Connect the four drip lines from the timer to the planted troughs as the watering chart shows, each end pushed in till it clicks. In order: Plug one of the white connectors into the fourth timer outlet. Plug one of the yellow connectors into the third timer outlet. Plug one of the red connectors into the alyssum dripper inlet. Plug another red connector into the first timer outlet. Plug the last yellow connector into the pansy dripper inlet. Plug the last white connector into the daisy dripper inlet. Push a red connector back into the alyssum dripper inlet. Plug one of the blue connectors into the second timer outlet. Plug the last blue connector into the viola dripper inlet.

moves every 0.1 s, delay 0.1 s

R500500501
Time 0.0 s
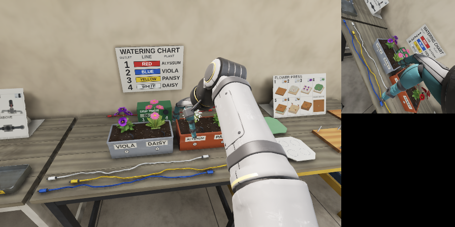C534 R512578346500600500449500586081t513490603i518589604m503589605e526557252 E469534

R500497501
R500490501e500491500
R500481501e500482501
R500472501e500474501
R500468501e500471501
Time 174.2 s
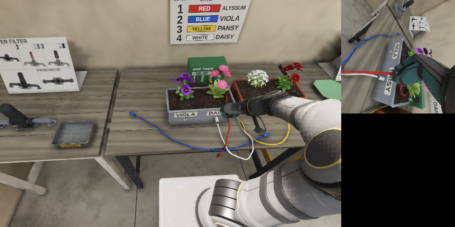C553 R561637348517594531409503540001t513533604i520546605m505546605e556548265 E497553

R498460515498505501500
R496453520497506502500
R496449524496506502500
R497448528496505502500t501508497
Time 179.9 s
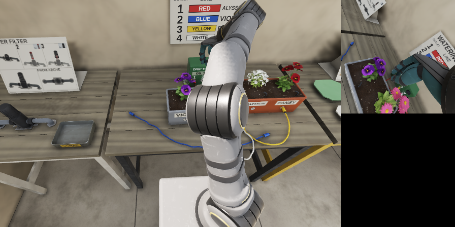C553 R535596381498600495449503586003t512532604i520547605m506547605e521555291 E497553

hold
hold
hold
hold
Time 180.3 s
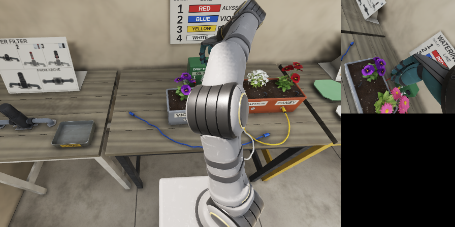C553 R535596381498600495449503586003t512532604i520547605m506547605e521555291 E497553

hold
hold
hold
hold
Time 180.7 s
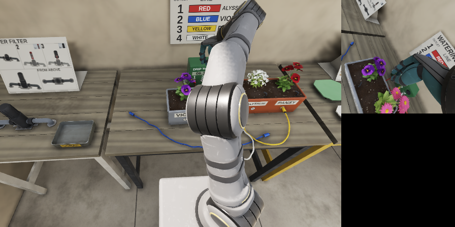C553 R535596381498600495449503586003t512532604i520547605m506547605e521555291 E497553

B500498500
B499488500
B498472501
B497459501
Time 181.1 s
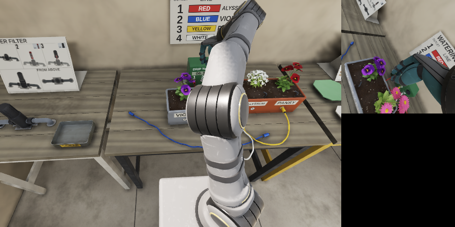C553 R536596381498600495449504586003t512532604i520547605m506547605e525555291 E497553

B497455501
B497462500
B498477500
hold
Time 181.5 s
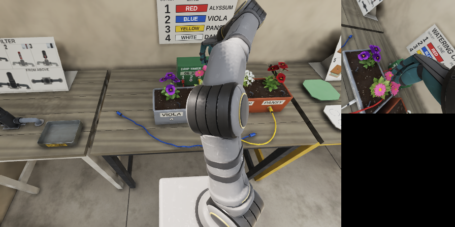C553 R535596381497600495449503586003t512532604i520547605m506547605e520555291 E497553

hold
hold
hold
hold
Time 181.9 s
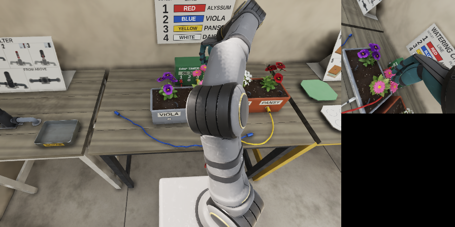C553 R535596381498600495449503586003t512532604i520547605m506547605e521555291 E497553

R512503492498498504500t500494500i500506500m500506500
R524507482495497508500t500489500i500511500m500511500
R539512470492495513500
R548516461490495516500
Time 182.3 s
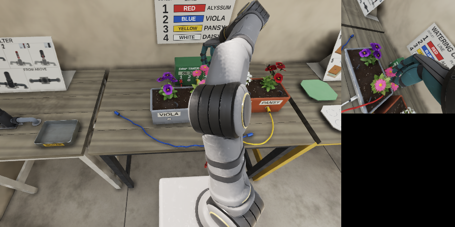C553 R541597377491599491447503585020t512524604i520556605m506556605e525554291 E497553

R551519454490496517500
R550522450490498517500e523500507
R547525447491500516500
R544528446491502514500
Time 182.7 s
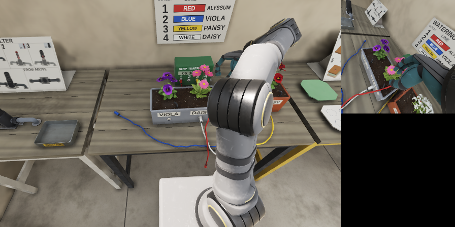C553 R556604361474595480444502583024t512521604i520558606m506558605e532554293 E497553

R541530444492505513500
R538532443493508511500
R535534442494511510500e514499500
R531536441495513509500e513500501
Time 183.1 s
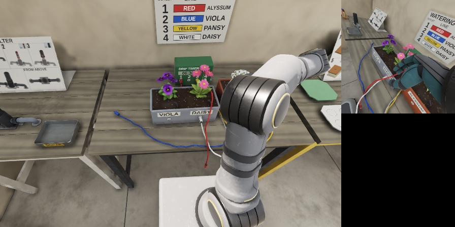C553 R566612346462589476449501586024t512521604i520558606m506558605e538553293 E497553

R527539441496515507500
R524541441497517506500
R521542440498519504500
R518543440498520504500e518504504
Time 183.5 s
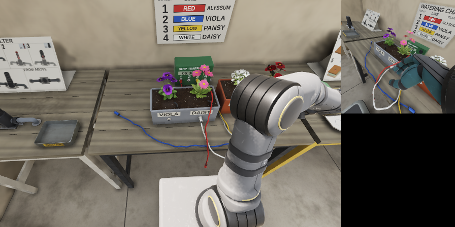C553 R575626325449584482466500594024t512521604i520558606m506558605e543553293 E497553

R514545440499521503500e521507508
R512547441499522502500e527511512
R509548442499522502500e535515514
R507550443499522502500e544521514
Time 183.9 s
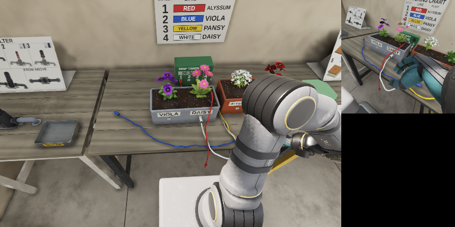C553 R579639309444582492486500599024t512521604i520558606m506558605e551556296 E497553

R505552445499522503500e554528513
R503554447500521504500e564537509
R500558452500520506500e571547503
R497562459501519508500e574557495
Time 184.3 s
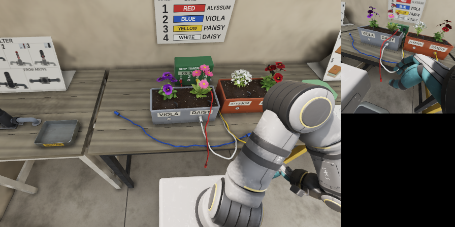C553 R580655292440580506510500599024t512521604i520558606m506558605e570567300 E497553

R492567473502517512500e571566489
R488569487504516515500e562571485
R485565503505513517500e547569486
R484558514505510517500
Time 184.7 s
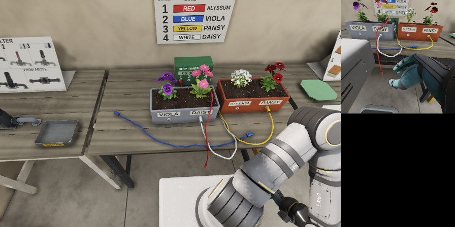C553 R578676284432571520528500596024t512521604i520558606m506558605e591588296 E497553

R485546519505507514500
R488534519504505511500
R492521514503503507500
hold
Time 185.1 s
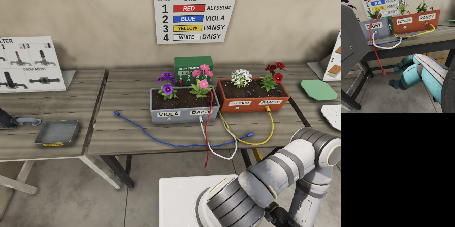C553 R573690289424558529536500593024t512521604i520558606m506558605e596601294 E497553

hold
hold
hold
R497508511500498503500
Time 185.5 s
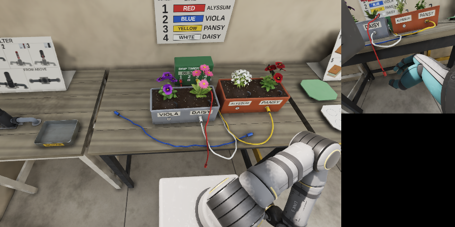C553 R573692290423556530536499593024t512521604i520558606m506558605e596602294 E497553

R493517523500495507500
R489528536501492511500
R487535545502491514500
R485539551502490515500e490540516
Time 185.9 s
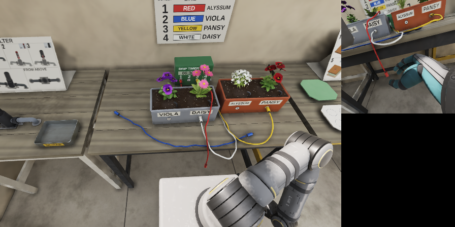C553 R570698299416548525530502595024t512521604i520558606m506558605e595609297 E497553

R484540553502490515500e487544516
R484538551502490515500
R486534546502491513500
R488528538501493511500
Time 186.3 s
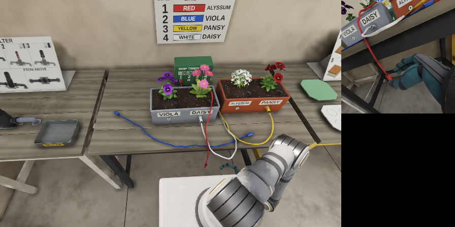C553 R565710314407532516518503598024t512521604i520558606m506558605e591623301 E497553

R491522529501495508500
R494514519500497505500
hold
hold
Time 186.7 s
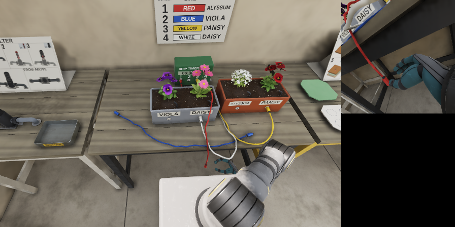C553 R563716322404525511513504599024t512521604i520558606m506558605e589630301 E497553

R499501501500500500500
hold
hold
R492502501
R484505502499500500500
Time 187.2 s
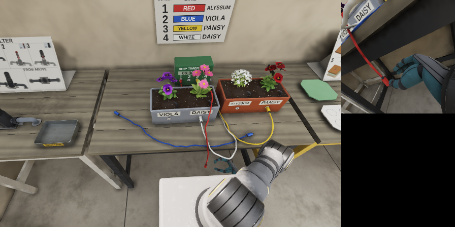C553 R562716322404525511513504599024t512521604i520558606m506558605e588631301 E497553

R477507503498500500500
R475508504497500500500
R476507504
R478506503498500500500
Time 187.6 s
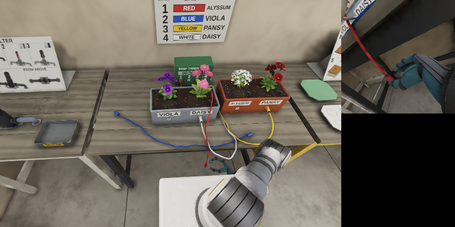C553 R554719323404525511513506599024t512521604i520558606m506558605e587631303 E497553

R485504502
R491502501
hold
R499500501
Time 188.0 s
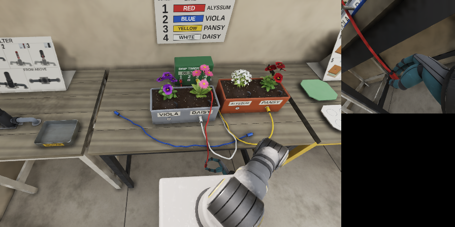C553 R551719323404525510513507599024t512521604i520558606m506558605e586632304 E497553

hold
hold
R499500500t500505500i500494500m500496500
R498501500
Rt500505500i500494500m500496500
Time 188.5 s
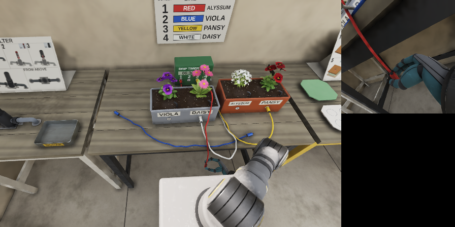C553 R550720323404525510513507599016t513525604i520553606m506555605e586632304 E497553

Rt500504500i500494499m500496500
Rt500504500i500494499m500496500
Rt500499500i500499500m500496500
Rm500495500
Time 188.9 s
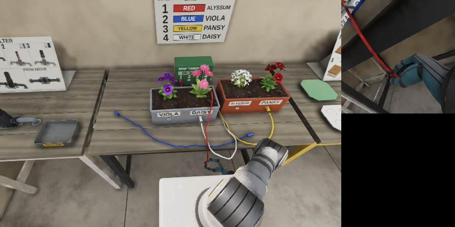C553 R550720323404525510513507599012t512526605i520550606m506552605e586632304 E497553

Rt501508498i499496499m499498499
Rt502517494i498492497m499496497
Rt502523491i498490496m499494496
Rt502521492m499492496
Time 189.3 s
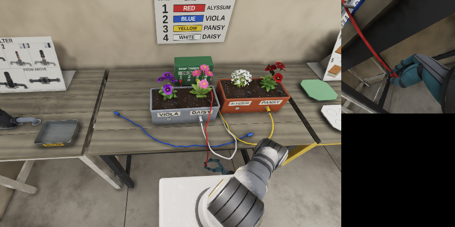C553 R550720323404525510513507599009t512528604i520550605m505551605e586632304 E497553

Rt502519493
R501498499500499499500
R509494493500496497500
R518488486500491494500e501484506
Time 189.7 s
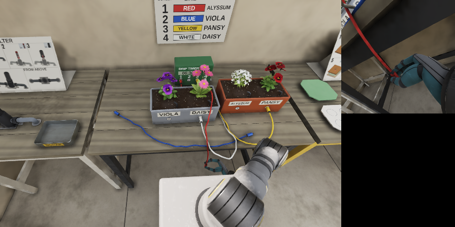C553 R552719322404527509511507599009t512528604i520550605m505551605e586631304 E497553

R528480478501486491500e501476508
R533474474502482488500
R536470472503480487500
R537467473503479487500
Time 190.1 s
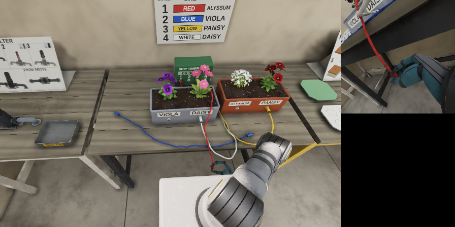C553 R560713315407537494496505600009t512528604i520550605m504551604e586623307 E497553

R537464475504478487500
R537460478504477488500
R537455482505477489500
R537450487505477490500e490461508
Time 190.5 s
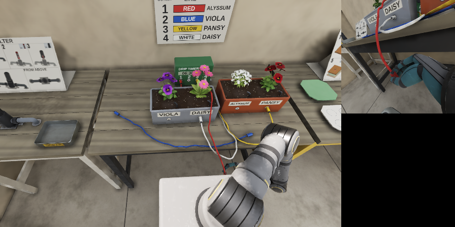C553 R574700306419552473470502595009t512528604i520550605m504551604e586611309 E497553

R536445494505477490500e485458509
R534443501505478488500
R529444509506478487500
R525448515507479486500
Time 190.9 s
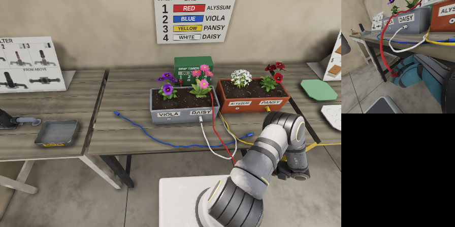C553 R584684305433562460451502587009t512528604i520550605m504551604e581597311 E497553

R519455520508480486500
R514462523509481486500
R510469525510482486500
R507474527511482486500e475475503
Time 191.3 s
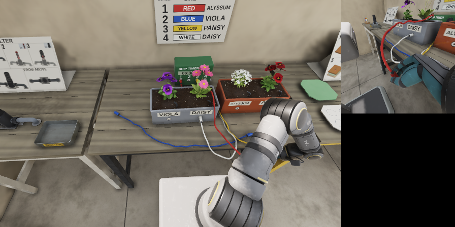C553 R590672312453575454434504575009t512528604i520550605m504551604e574585312 E497553

R505479528512482486500
R503483529513482487500
R501485530514483487500
R500488532514483488500t501518494i498489496
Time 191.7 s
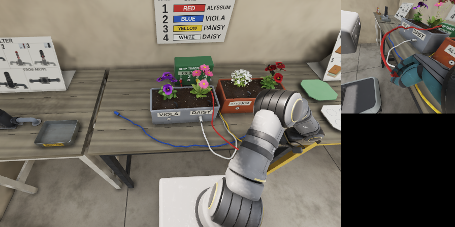C553 R592666322476588459420506560009t512528604i520550605m504551604e566578312 E497553

R500490534515482489500
R500492536516482491500
R499495540516481493500
R499498543516480495500e494503505
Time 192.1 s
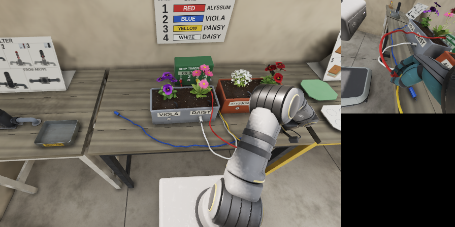C553 R593664332491595470411506546009t512528604i520550605m504551604e562575312 E497553

R499500547515479496500e497510509
R498503549515479497500e500516511
R498505548515479498500
R497506546516480499500
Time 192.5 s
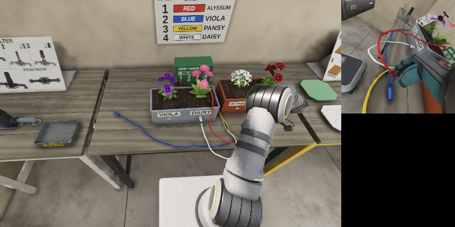C553 R592665349500599487403503522009t511528604i520549605m504551604e562579315 E497553

R497506542517481500500
R497505537518482500500
R497504530519485500500
R498503524518488500500
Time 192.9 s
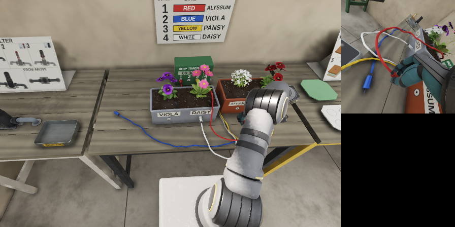C553 R592667360501600503400501506009t511528604i520549605m504551604e564584316 E497553

R498503517515490500500
R498502512512493501500
R499501507
R500500504504498500500
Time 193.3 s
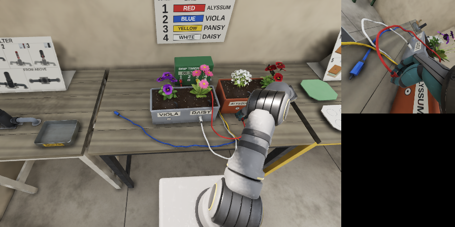C553 R591667365499598518400500497009t511528604i520549605m504551604e565584316 E497553

R500500502502499500500
hold
hold
hold
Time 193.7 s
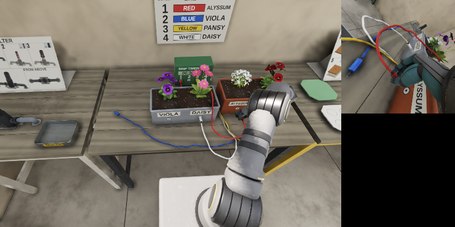C553 R591667366499598519400500496009t511528604i520549605m504551604e566584316 E497553

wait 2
R499499499
hold
R499500499
hold
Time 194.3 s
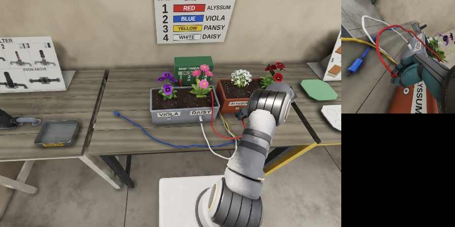C553 R591667366499598519400500496009t511528604i520549605m504551604e565584316 E497553

R500500500
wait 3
R500501506499499500500
R500502513498497500500
R500503519498496500500
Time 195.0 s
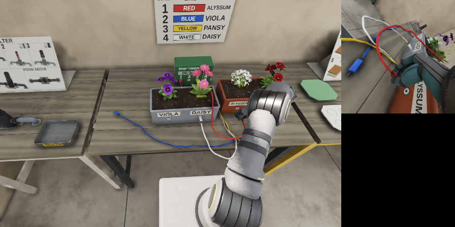C553 R591668366499598519400500495009t511528604i520549605m504551604e566585317 E497553

R500502521498496500500
R500501518
R499501515
R499500511
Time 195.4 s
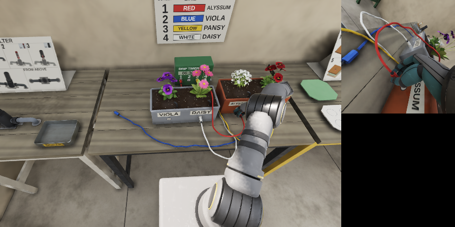C553 R591668373498599516400500491009t511528604i520549605m504551604e568592318 E497553

R500500508
R500499506
R500500505
hold
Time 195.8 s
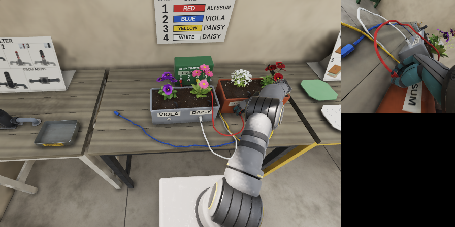C553 R591669375498599516400500491009t511528604i520549605m504551604e568594319 E497553

hold
hold
hold
R500499500
R500499496
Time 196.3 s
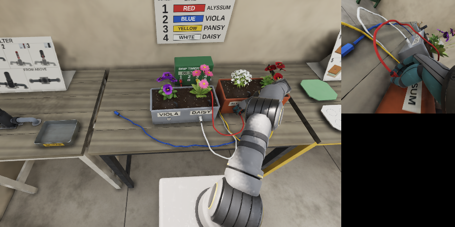C553 R591669375498599516400500491009t512528604i520549605m505551604e568595319 E497553

R499501496
R498502497t501519492i498489495m501493497
hold
hold
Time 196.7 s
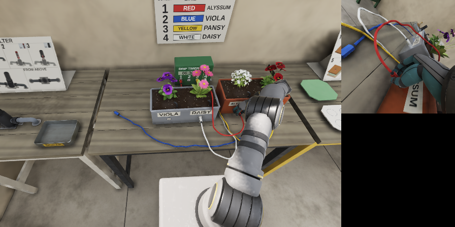C553 R590669374498599517400500491009t511528604i519549605m506551605e568593319 E497553

R500500502
R500500503
R500500505
R499500505t504519493i498490496
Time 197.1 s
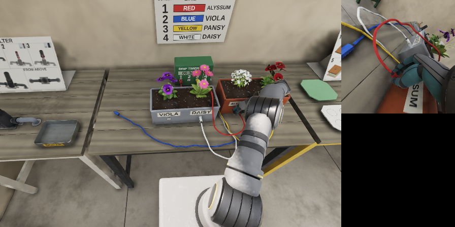C553 R590669375498599517400500491009t510528604i519549605m506551605e568594319 E497553

hold
hold
hold
hold
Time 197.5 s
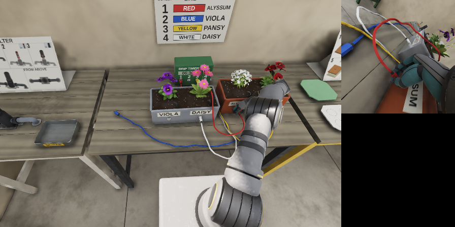C553 R590669375498599516400500491009t512528604i519549605m507551605e568595319 E497553

R500499499
R501499496
R502497496
R504495497
hold
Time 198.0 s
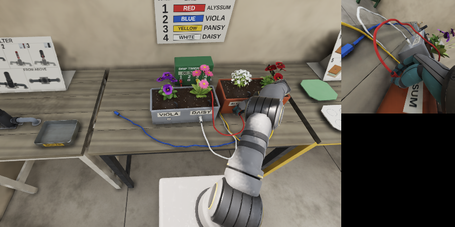C553 R591669374498599517400500491009t511528604i519549605m506551605e568593318 E497553

R502497500
R501498502
R500499503
R500499505
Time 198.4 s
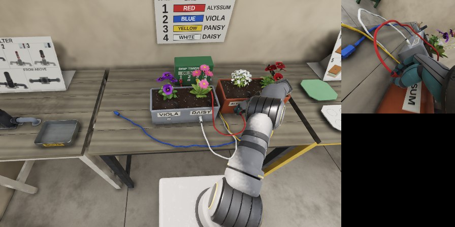C553 R591668374498599517400500491009t511528604i519549605m506551605e568594318 E497553

R500500505
hold
hold
hold
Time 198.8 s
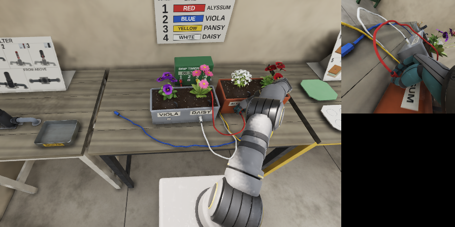C553 R591668376498599517400500491009t511528604i519549605m506551604e569595319 E497553

hold
R499499503t504524490i499487495m498489495
R499499506t505525489i499486495
R499499508m498488495
R500500509i497485494
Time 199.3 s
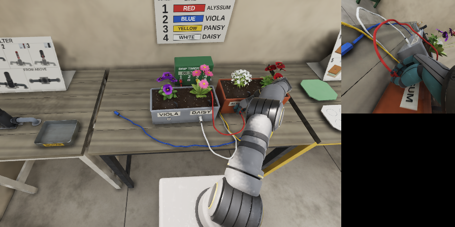C553 R591668376498599516400500491009t513529604i521549605m505551605e569596319 E497553

R500500508
hold
hold
Rt500524489i495484493m500487494
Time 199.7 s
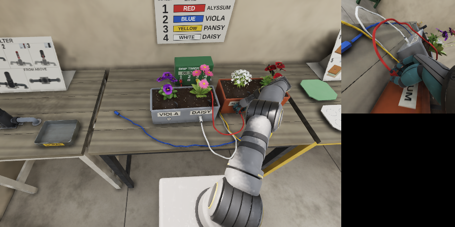C553 R591668378498599516400500491009t515529604i521550606m505551605e570597320 E497553

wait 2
R500500506
R500500507
hold
R501500507t499524490
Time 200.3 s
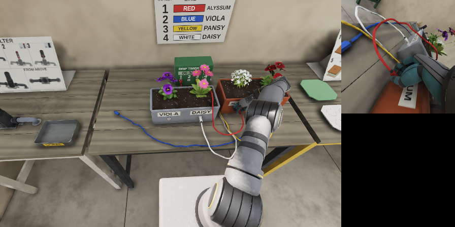C553 R591668378498599516400499491009t515530604i521550606m505551605e570598320 E497553

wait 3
Rt498523489
hold
R500500507t501525488i497485494m500487494
R500500508
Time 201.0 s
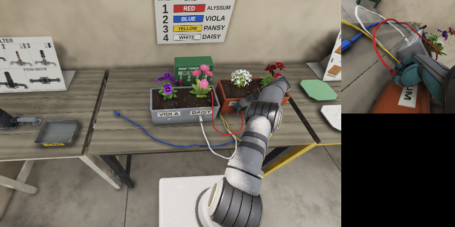C553 R591668378498599516400499491009t515530604i521551606m505552605e570599320 E497553

R500500508
hold
hold
hold
R500500502500500500500t499518492i496488495m498490495
